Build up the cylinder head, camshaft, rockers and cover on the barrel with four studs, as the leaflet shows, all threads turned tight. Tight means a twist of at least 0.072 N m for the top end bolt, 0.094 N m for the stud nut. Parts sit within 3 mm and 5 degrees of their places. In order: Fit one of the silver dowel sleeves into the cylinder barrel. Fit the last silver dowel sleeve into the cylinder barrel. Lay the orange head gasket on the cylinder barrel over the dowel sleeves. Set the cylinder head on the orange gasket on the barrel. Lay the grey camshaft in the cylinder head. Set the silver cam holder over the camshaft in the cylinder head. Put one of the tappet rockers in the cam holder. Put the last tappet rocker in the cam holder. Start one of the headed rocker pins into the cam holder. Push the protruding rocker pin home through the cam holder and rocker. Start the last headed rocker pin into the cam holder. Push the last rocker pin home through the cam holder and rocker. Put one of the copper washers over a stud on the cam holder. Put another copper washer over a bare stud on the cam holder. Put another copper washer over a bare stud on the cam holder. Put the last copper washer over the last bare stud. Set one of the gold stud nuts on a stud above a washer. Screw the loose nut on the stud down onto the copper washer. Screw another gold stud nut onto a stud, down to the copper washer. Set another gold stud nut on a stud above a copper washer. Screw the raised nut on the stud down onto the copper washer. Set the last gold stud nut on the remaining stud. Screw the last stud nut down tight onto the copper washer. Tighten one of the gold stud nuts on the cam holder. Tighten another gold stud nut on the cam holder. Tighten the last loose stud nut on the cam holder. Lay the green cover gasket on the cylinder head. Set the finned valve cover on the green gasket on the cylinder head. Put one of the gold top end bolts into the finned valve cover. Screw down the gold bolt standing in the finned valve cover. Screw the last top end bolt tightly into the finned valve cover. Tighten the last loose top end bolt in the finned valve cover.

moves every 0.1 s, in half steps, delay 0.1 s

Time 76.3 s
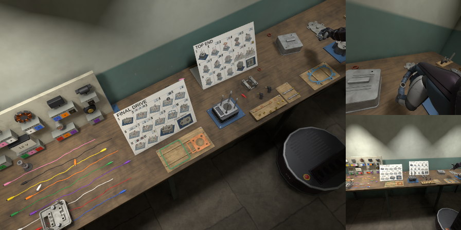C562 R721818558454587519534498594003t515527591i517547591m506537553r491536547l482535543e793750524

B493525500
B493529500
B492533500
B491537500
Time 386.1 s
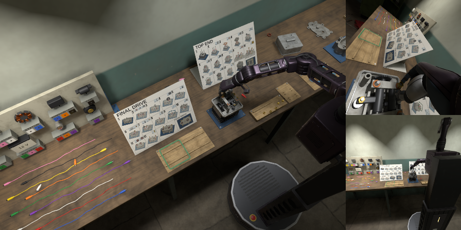C562 R558803446500600500400500505009t513525604i512557606m506537563r491534555l482532550e647748449

R472498494
R478498466
R494500458
R511500461
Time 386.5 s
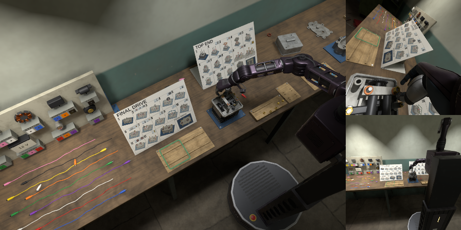C562 R554804444500600500400500505011t507522604i513554605m506537563r491534555l482532550e643748447

R521498476t507505500
R526500498t504504500
R520502521t501501500
R507500537
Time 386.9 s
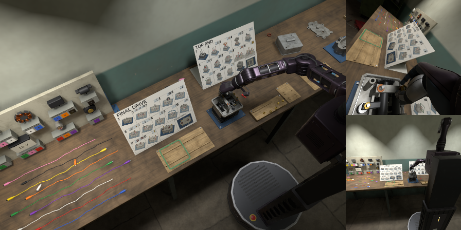C562 R558804441500600500400500505008t514525604i513554605m506537563r491534555l482532550e646749449

R491500540
R476500523t499500500
R472498494e472492490
R478498466
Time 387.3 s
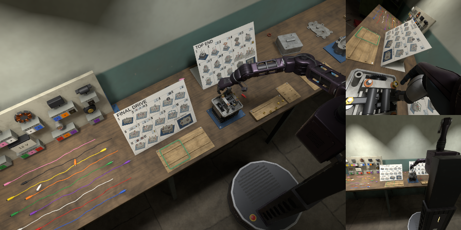C562 R555804447500600500400500505008t513525604i513554605m506537563r491534555l482532550e645748448

R494498458
R511500461
R521500476t507505500
R525500501
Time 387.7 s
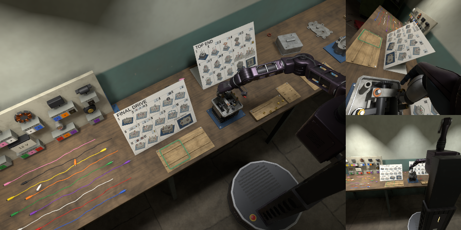C562 R556804441500600500400500505009t511523605i513554605m506537563r491534555l482532550e644748448

R521500523t501501500
R507500537
R491500539i500498500
R476500523i500495499
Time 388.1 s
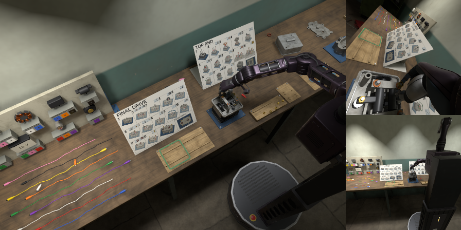C562 R558804446500600500400500505009t513525605i512557606m506537563r491534555l482532550e647748449

R472498494i500498500
R478498466
R494500458
R511500461
